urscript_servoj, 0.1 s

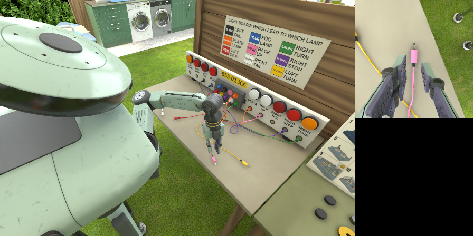R joints -66 89 69 133 -108 -95 45, 561 -42 898, 0 -21 -98, -91 40 -9, 24. Torso joints 609. Base. Camera 136 -345 1559, 43 60 -68, 81 -59 -1
servoj([-1.1553, 1.5533, 1.2108, 2.3189, -1.8826, -1.6508, 0.7882])
rq_move(204)
set_torso([0.609])
set_base([0.000, 0.000, 0.0000])

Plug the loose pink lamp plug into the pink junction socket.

servoj([-1.1567, 1.5464, 1.2178, 2.3213, -1.8755, -1.6475, 0.7899])
